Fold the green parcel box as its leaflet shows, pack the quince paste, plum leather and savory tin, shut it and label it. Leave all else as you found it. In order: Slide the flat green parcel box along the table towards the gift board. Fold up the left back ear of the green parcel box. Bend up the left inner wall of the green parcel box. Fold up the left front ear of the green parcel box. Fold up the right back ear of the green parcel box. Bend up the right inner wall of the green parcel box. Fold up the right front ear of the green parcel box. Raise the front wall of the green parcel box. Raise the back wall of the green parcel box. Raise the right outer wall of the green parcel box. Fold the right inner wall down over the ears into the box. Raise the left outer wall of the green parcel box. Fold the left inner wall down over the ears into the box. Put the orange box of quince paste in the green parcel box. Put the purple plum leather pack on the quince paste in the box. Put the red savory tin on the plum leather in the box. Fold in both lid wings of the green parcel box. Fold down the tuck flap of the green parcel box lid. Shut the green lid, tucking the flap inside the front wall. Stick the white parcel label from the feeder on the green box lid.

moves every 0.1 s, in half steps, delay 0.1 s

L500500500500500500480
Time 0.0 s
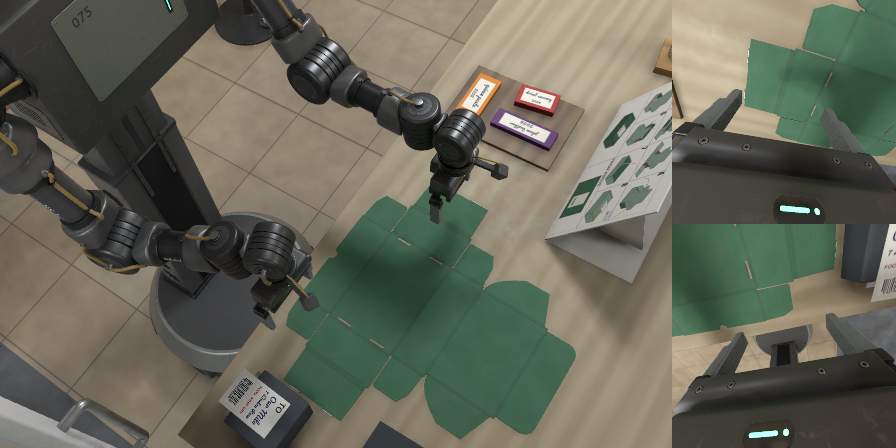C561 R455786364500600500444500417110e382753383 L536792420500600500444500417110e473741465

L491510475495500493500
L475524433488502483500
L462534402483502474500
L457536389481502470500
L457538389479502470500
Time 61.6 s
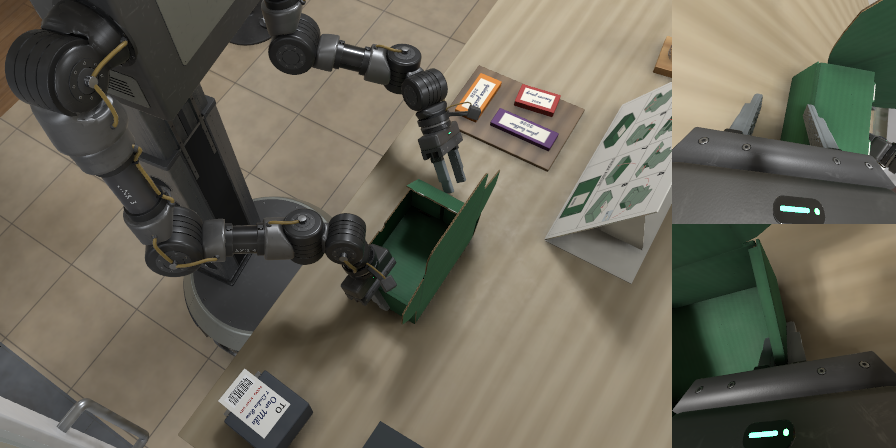C561 R502815372533591476442500419010e408753381 L541799433528564429453445431052e459753496

L474494455496500504500e487504513
L468510440506502499500e483504510
L470512443517504496500e485502507
L473508447527506493500e493500505
L479508454537506492500e502500500
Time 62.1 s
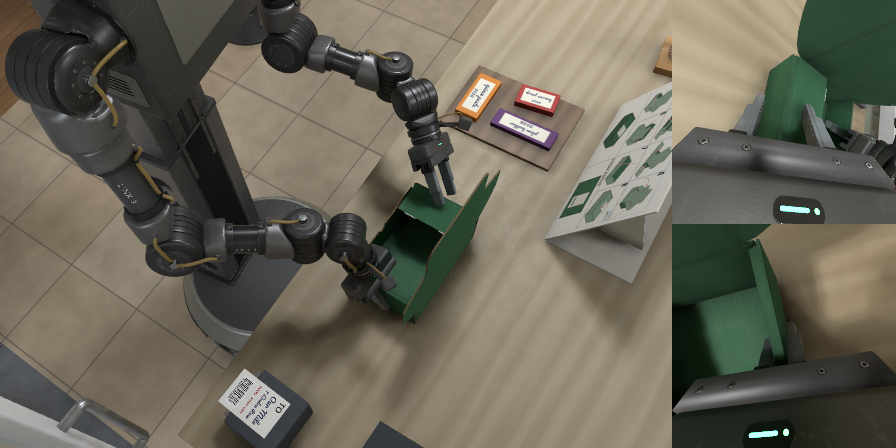C561 R502815372533591476442500419010e408753381 L534799421528569433450451429052e456754498

L486506464541506490500
L493508473541506490500
L500512484541504490500
L503520488541504492500
L503530490541504492500
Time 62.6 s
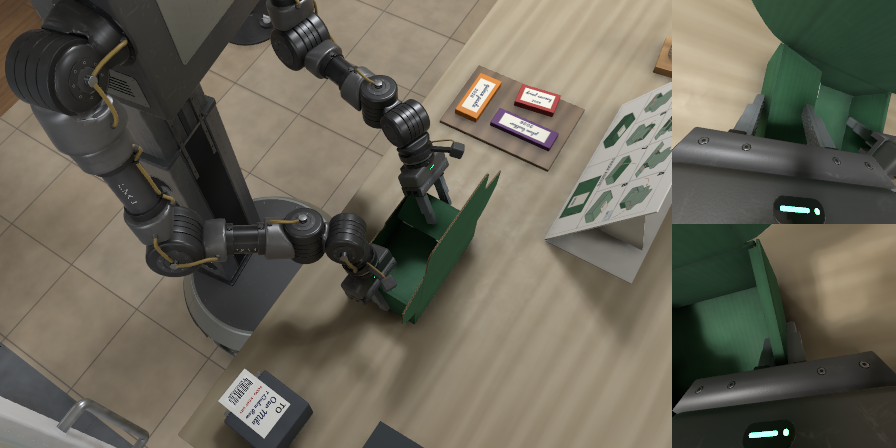C561 R502815372533591475441499419010e408753381 L531801416533585459444483419053e466753499

L503536492537502492500
L505530494525502494500
hold
L502508496
L502504496500500502497
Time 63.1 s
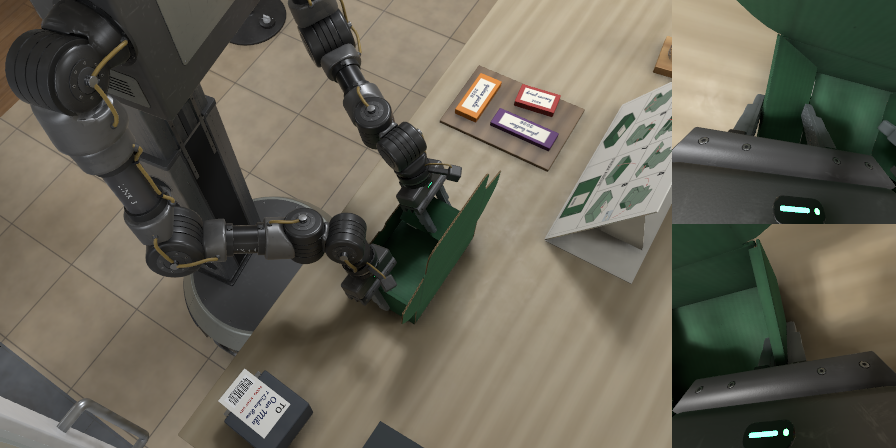C561 R502815372533591475441500419010e408753381 L531805415536590475443500418053e476751497

L502504496500500502496
L502504496500500502509
hold
hold
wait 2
L502502496500500500490
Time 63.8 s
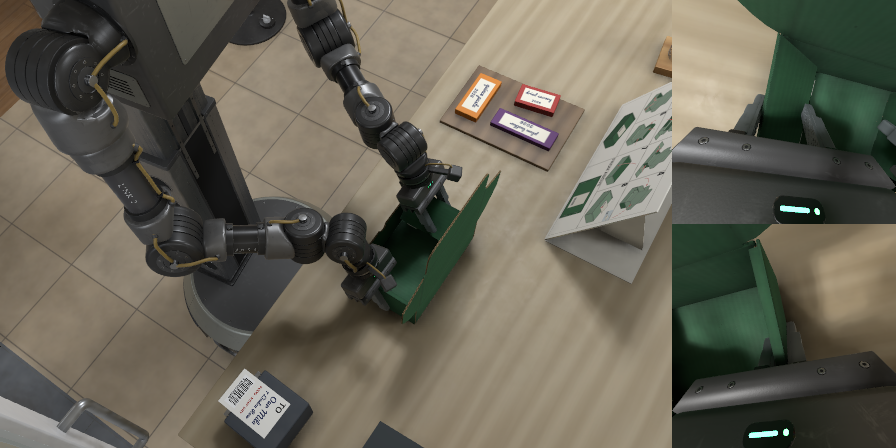C561 R502815372533591475441500419010e408753381 L531805415536590475443500418052e476751497

hold
L501502494500500500505
L497502490498500500508
hold
hold
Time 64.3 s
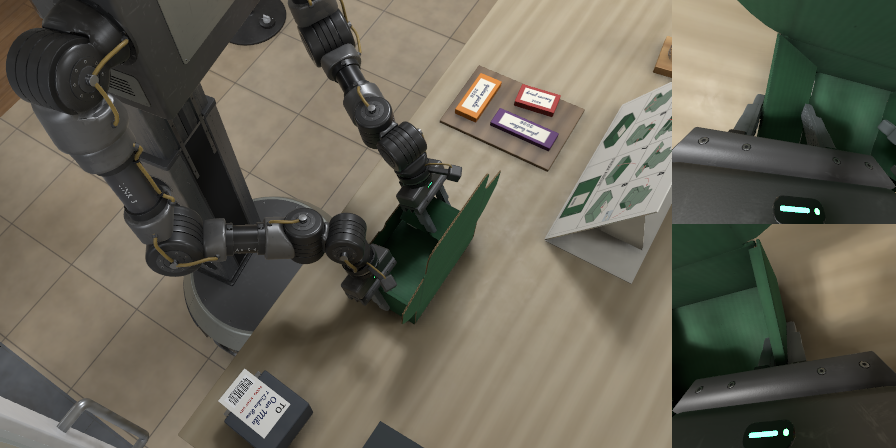C561 R502815372533591476441500419010e408753381 L531805415536590475443500418053e476751497

R502502498500500500500 L502502498
hold
hold
hold
hold
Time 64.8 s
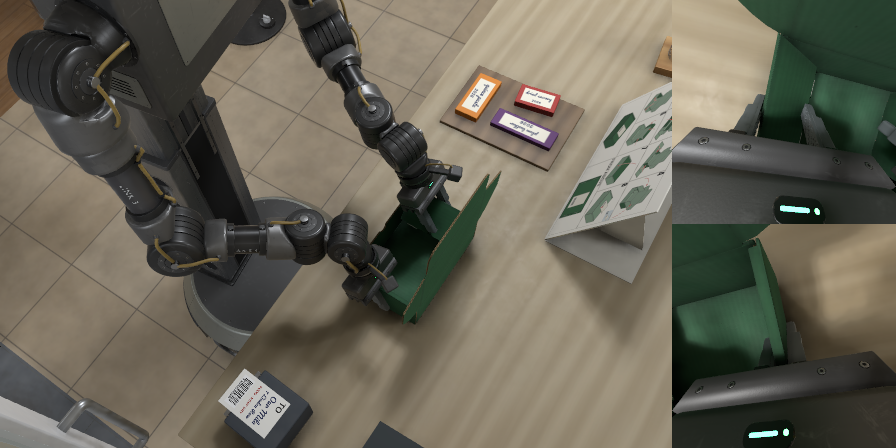C561 R502815372532592477441500419010e408753381 L532805415536590475443500418052e476751497

R502510498 L510510499500502500490
R502516498 L518520500500502500490
L518530502500502500490
L512536501502500500492
L510536501502500500494
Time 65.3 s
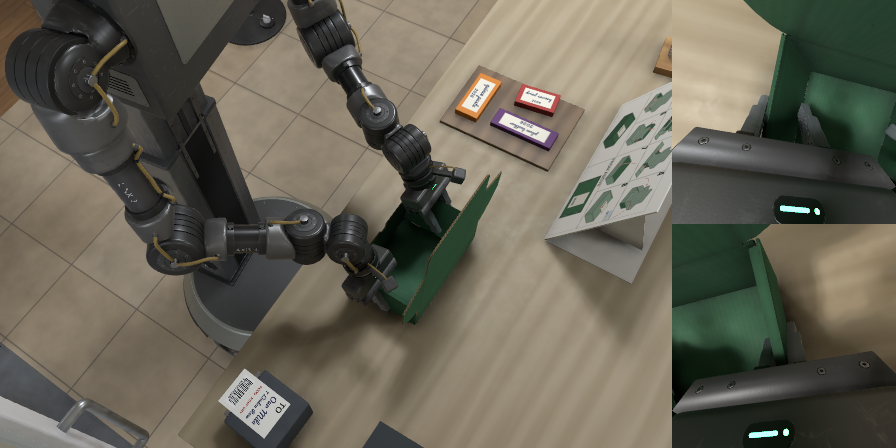C561 R502815372532592476441500419010e408753381 L534810416536590475442500418035e476750496

L506530499
L509520509
L514508518
L516506520
L514506516500498500470
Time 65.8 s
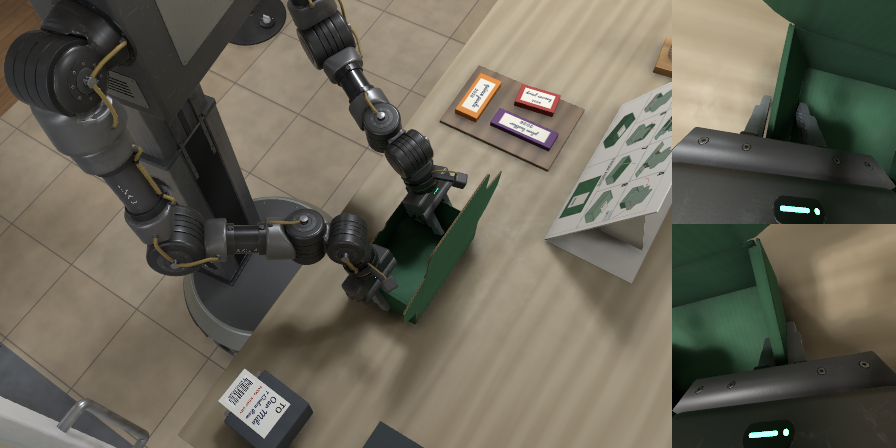C561 R502815372532592477441500419010e409753382 L535813417536590475442501419037e476750496

hold
hold
hold
hold
R500516496
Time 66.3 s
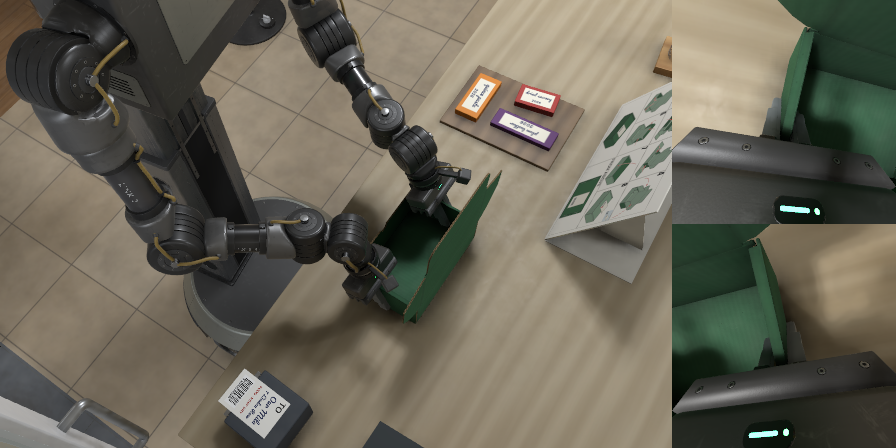C561 R502815372532592477441500419010e408753382 L537814419535590475442500418009e476750496

L500502496500500498500
hold
L500510496
L500524496
L500534496
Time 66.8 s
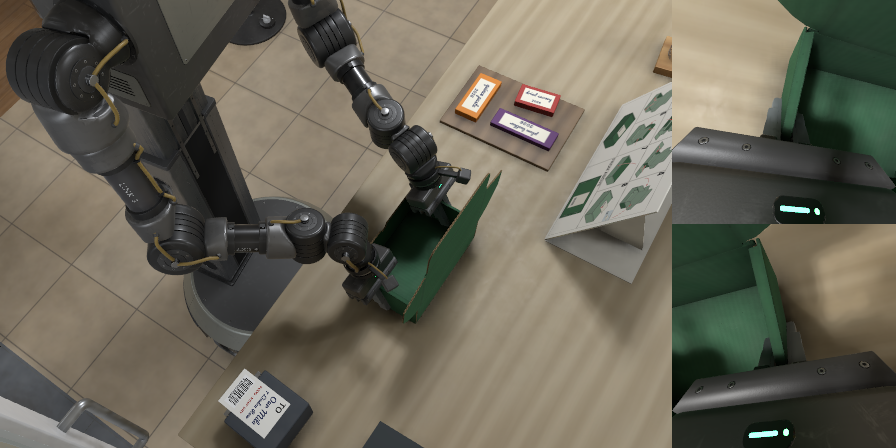C561 R502815372532592477441500419010e409753382 L537814419536590475442500419009e476750496

L500542496
L500546496502500502504
L500548496
L500550496
L504542496
